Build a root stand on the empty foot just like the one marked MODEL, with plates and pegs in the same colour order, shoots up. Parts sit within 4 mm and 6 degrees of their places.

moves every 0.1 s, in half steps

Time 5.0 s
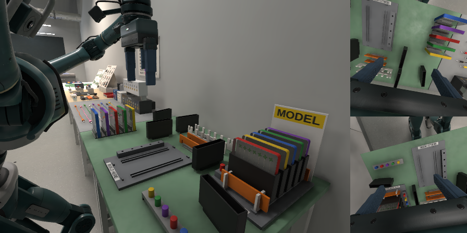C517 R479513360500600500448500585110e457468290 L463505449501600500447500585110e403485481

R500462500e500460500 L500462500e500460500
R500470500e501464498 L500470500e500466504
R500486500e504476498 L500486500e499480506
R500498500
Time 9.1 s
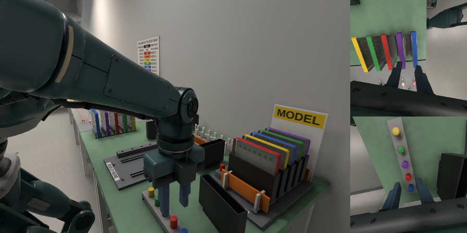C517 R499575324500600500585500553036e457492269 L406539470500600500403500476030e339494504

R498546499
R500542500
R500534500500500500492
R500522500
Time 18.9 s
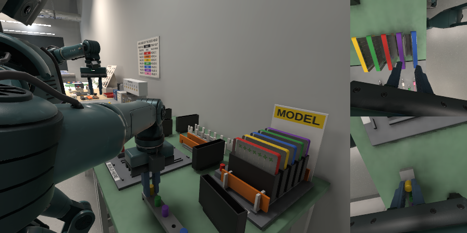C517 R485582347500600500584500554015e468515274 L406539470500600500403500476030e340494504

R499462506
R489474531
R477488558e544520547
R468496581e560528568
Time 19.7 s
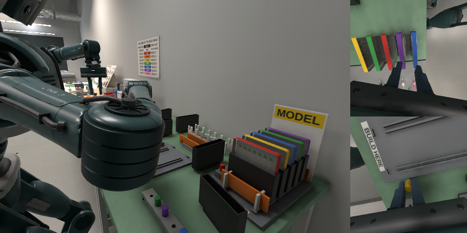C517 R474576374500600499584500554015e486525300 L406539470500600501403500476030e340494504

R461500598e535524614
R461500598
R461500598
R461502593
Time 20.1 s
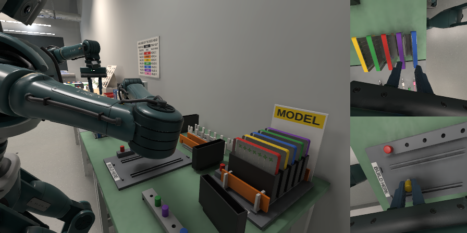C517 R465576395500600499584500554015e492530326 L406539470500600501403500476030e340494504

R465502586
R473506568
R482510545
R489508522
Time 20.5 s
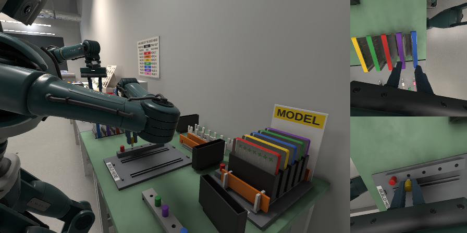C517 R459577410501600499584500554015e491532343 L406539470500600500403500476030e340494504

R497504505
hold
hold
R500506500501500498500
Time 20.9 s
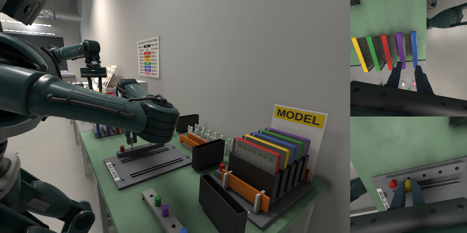C517 R459578411501600500584500554015e490532344 L406539470500600500403500476030e340494504

R502510501
R502510501
R500508500
R500510500
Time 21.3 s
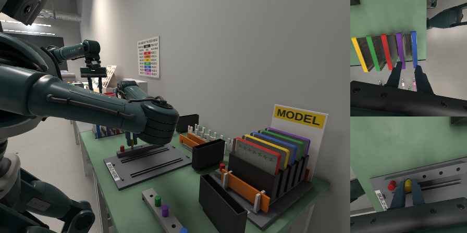C517 R459580411501600500584499554015e490533343 L406539470500600500403500476030e340494504

R500510500
R500506500
hold
hold
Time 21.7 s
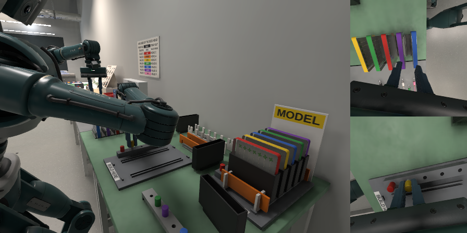C517 R459581411501600500584499554015e490534343 L406539470500600500403500476030e339494504

R500512500
R500522500500500500514
R501516498
hold
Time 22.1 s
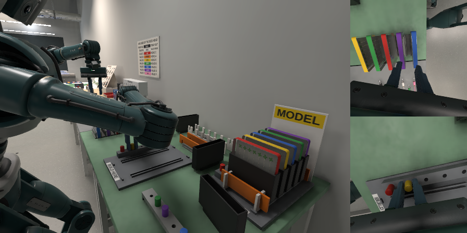C517 R459584411501600500584499554024e490535343 L406539470500600500403500476030e339494504

hold
R497498501
R499484502
R500466500
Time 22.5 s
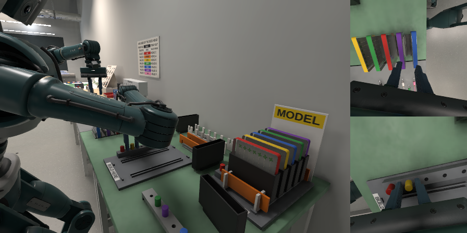C517 R459583411501600500584499554029e490534343 L406539470500600500403500476030e339494504

R501456498
R504458493
R516470470
R528486442
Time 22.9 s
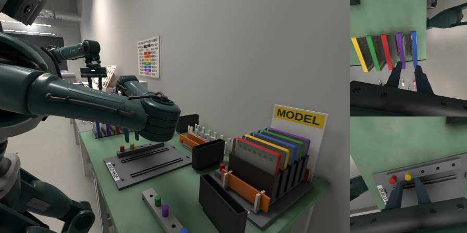C517 R461574408501600500584499554029e491530340 L406539470500600500403500476030e339494504

R538496420
R544500407500500500508
R546502404
R546502404
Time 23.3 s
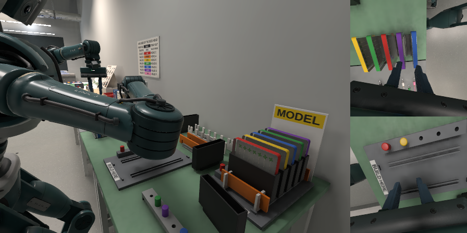C517 R470574389501600501584498554037e491528317 L406539470500600500403500476030e339494504

R546502404497500501500
R546502404
R545500406
R546500404
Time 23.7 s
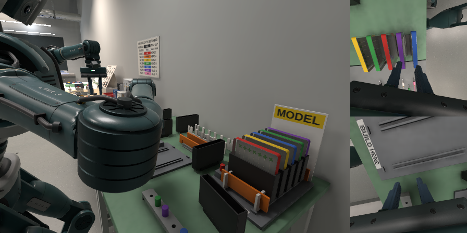C517 R479574368501600500584499554037e482522293 L406539470500600500403500476030e339494504

R546502404
R546502404
R545500406
R545500406
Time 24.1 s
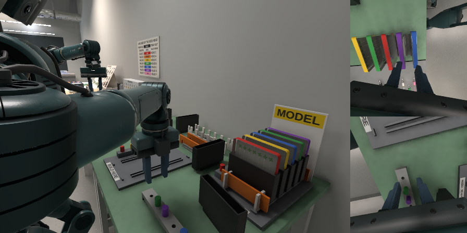C517 R489574347500600500584500554037e468515275 L406539470500600500403500476030e339494504

R546500404
R545500406
R543502409
R539506414499500502500
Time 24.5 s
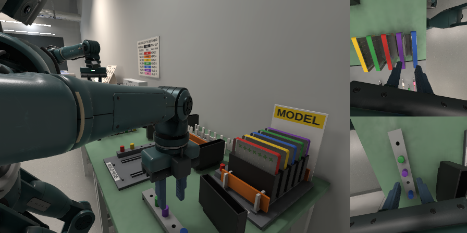C517 R499575327500600500584500554037e456507266 L406539470500600500403500476030e339494504

R531508432
R519512456e486500492
R511508478
R504502493
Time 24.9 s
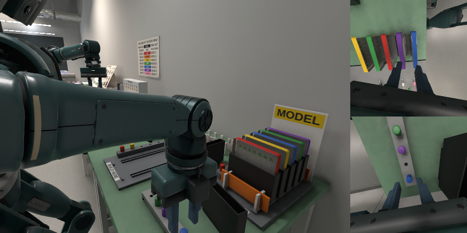C517 R504577316500600500584500554037e452506264 L406539470500600500403500476030e339494504

hold
hold
hold
hold
R501518503
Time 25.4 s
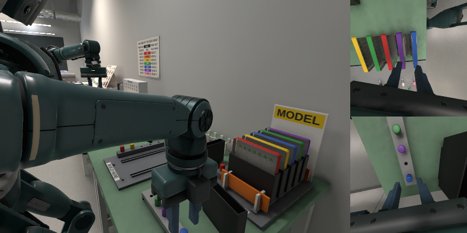C517 R504577316500600500584500554037e452506264 L406539470500600500403500476030e340494504

R502534504
R502538501
R500534500500500500492
R500524500
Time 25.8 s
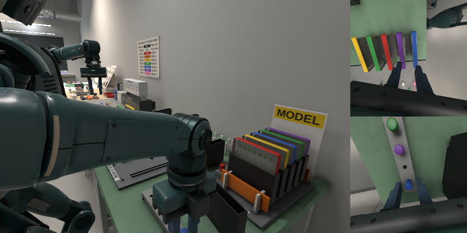C517 R504585316499600500584501554029e454507265 L406539470500600500403500476030e340494504

R502512501
hold
hold
R500500500500500500472
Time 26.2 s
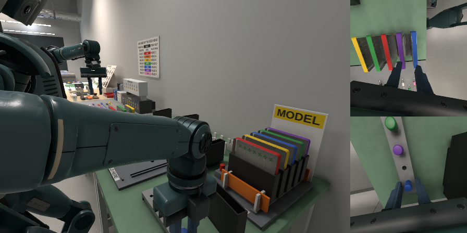C517 R504586316500600500584500554024e455507265 L406539470500600500403500476030e340494504

hold
hold
hold
R500492500
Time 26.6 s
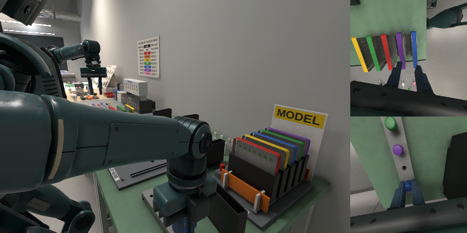C517 R504586316499600500584501554015e455507265 L406539470500600500403500476030e340494504

R498474499
R498462499
R500458500
R496458514
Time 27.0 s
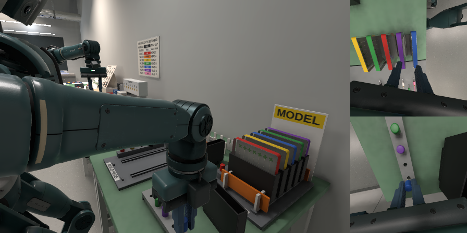C517 R504577316500600500584500554015e453506264 L406539470500600500403500476030e340494504

R485460540
R476468567
R468484588
R464498600500500500500
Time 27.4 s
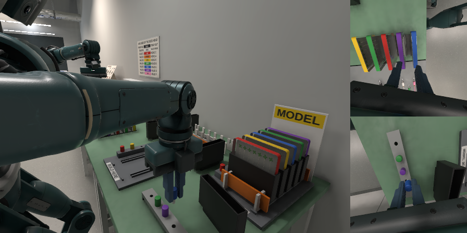C517 R498572332500600500584500554015e459509267 L406539470500600500403500476030e340494504

R463504601
R463506601
R462506603e568530566
R462506603e565530574
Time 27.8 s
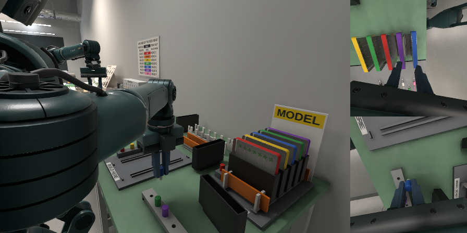C517 R490573355500600499584500554015e473516279 L406539470500600501403500476030e340494504

R463504601
R462506603
R464504604
R463504601
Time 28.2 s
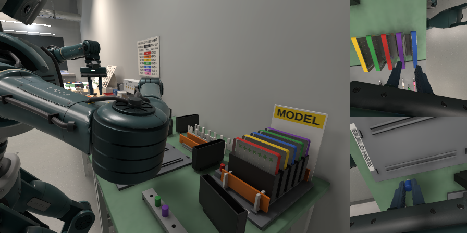C517 R482574377500600499584500554015e486524300 L406539470500600500403500476030e340494504

R463504601
R462504603
R462504603
R462506599
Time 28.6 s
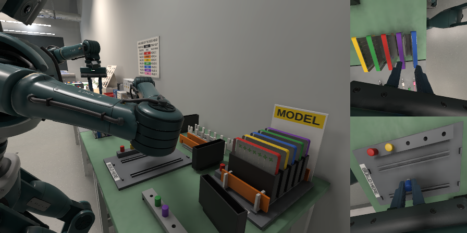C517 R474575400501600499584500554015e491529325 L406539470500600501403500476030e340494504

R464506595
R470510582
R478512561
R487512537
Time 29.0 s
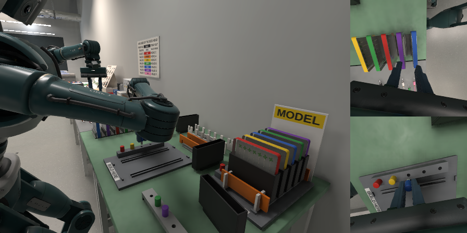C517 R468577416501600499584500554015e490531344 L406539470500600501403500476030e340494504

R494506515
hold
hold
R501500498
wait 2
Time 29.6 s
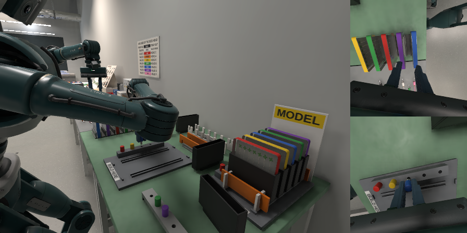C517 R468578416501600500584499554015e490532345 L406539470500600500403500476030e339494504

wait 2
R501506498
R500510500
R500510500
R500506500
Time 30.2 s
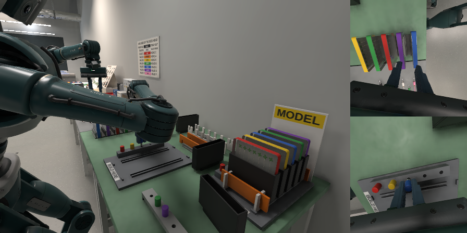C517 R468579416501600500584499554015e490533345 L406539470500600500403500476030e339494504

R500508500
R500510500
hold
R500502500
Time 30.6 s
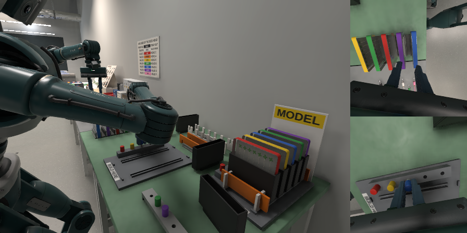C517 R468581416501600500584499554015e490533345 L406539470500600500403500476030e339494504

hold
hold
R500512500
R500522500500500500515
R500518500500500500514
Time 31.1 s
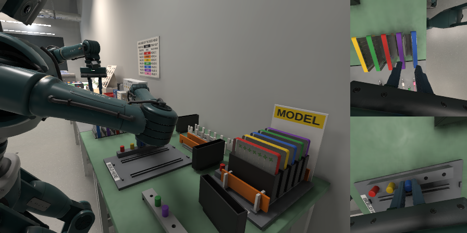C517 R468583416501600500584500554020e489534345 L406539470500600500403500476030e339494504

hold
hold
R500498500
R500482500
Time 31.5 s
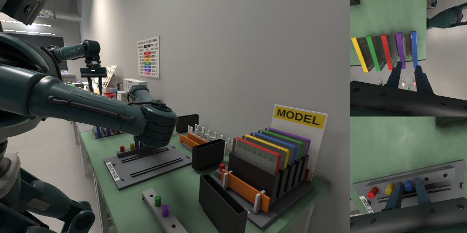C517 R468583416501600500584500554029e489535345 L406539470500600500403500476030e339494504

R500466500
R500458500
R501458494
R508470470
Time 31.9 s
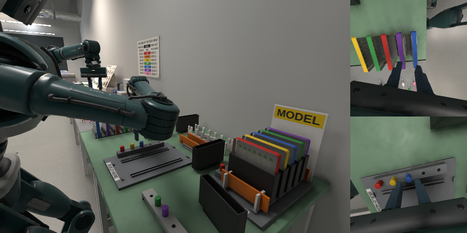C517 R468575415501600500584499554029e490531345 L406539470500600500403500476030e339494504

R517486440
R526496418
R528500405500500500508
R529502401
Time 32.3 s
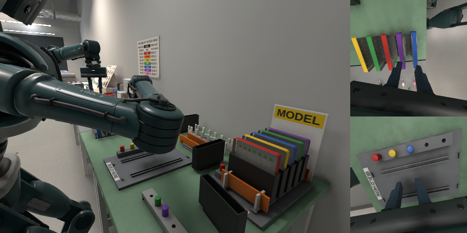C517 R473574397501600500584499554034e492529327 L406539470500600500403500476030e339494504

R530500399
R530502399
R528502398
R528502398
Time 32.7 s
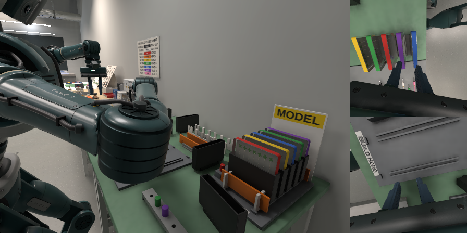C517 R480574374501600500584499554037e486526302 L406539470500600500403500476030e339494504

R529502401
R529500401
R529500401
R528502402
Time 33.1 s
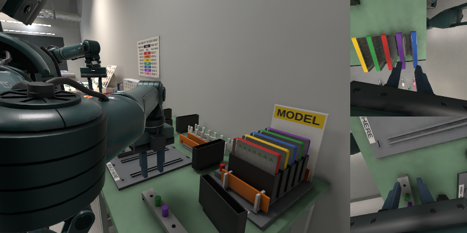C517 R486574353500600500584500554037e474518281 L406539470500600500403500476030e339494504

R525506410
R520510431
R514512453
R507508476
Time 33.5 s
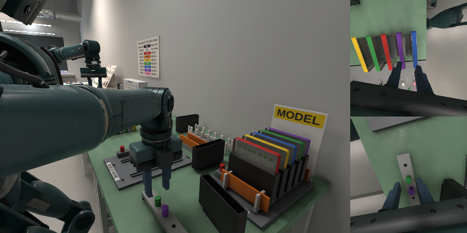C517 R489576339500600500584500554037e463511270 L406539470500600500403500476030e339494504

hold
hold
hold
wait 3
R501500503
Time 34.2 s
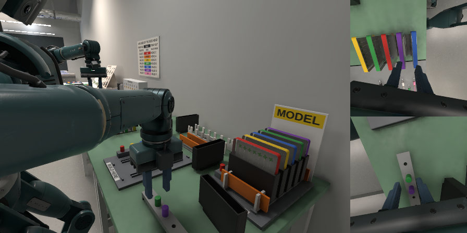C517 R490576339500600500584500554037e462511270 L406539470500600500403500476030e340494504

hold
hold
hold
R500516500
R500534500
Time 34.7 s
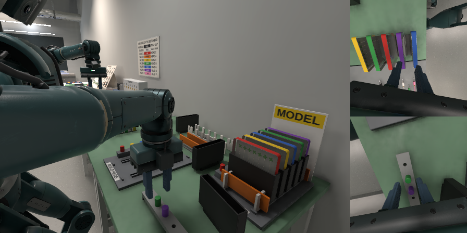C517 R490578339500600500584500554037e463511270 L406539470500600500403500476030e340494504

R500540500
R500534500500500500492
R500522500
R500512500
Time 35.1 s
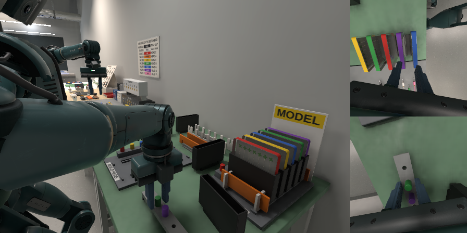C517 R490585339500600500584500554029e464513271 L406539470500600500403500476030e339494504

hold
hold
R500500500500500500472
hold
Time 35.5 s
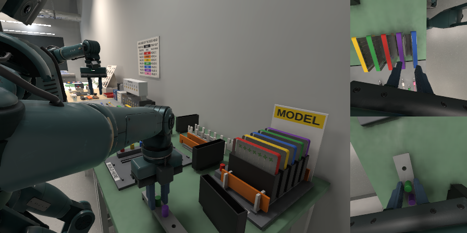C517 R490585339500600500584500554020e464513271 L406539470500600500403500476030e339494504

hold
hold
R500496500
R500482500
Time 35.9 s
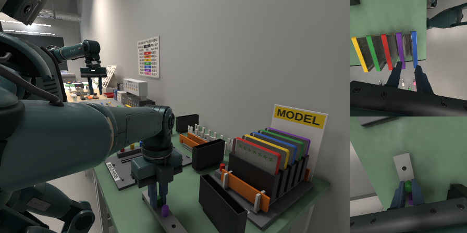C517 R490585339500600500584500554015e464513271 L406539470500600500403500476030e339494504

R500468500
R499462502
R498462508
R493474535
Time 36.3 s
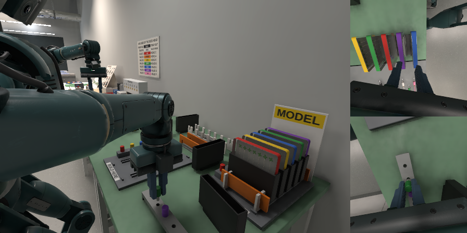C517 R489577340500600500584500554015e463512270 L406539470500600500403500476030e339494504

R489488566
R486496590e568534566
R484498602e572538582
R483498606e569538595
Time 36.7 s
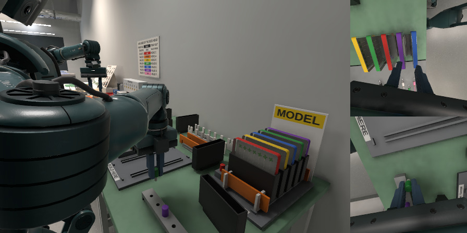C517 R487576358500600500584500554015e476519284 L406539470500600501403500476030e340494504

R480502607
R480500607
R480500607
R482500605
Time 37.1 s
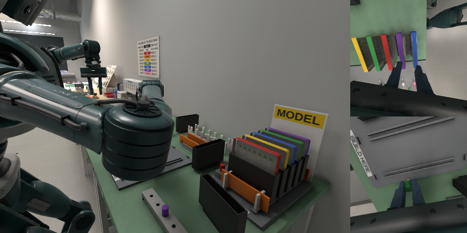C517 R483576381500600499584500554015e488526307 L406539470500600501403500476030e340494504

R482500605
R482500605
R482500605
R484500602
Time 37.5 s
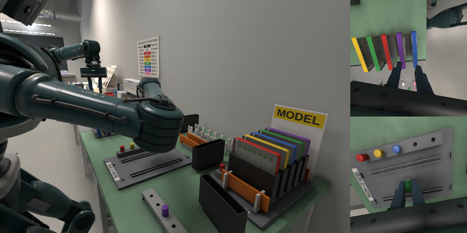C517 R479576405501600499584500554015e492530332 L406539470500600501403500476030e340494504

R483502595
R487508573
R492512549
R497508524
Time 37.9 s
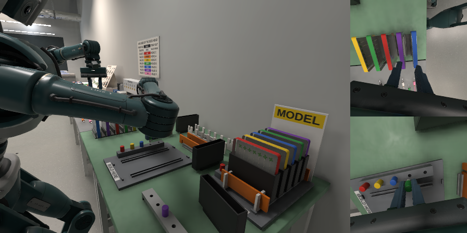C517 R476577421501600499584499554015e490530348 L406539470500600501403500476030e340494504

hold
R500500500
hold
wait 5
R501506498
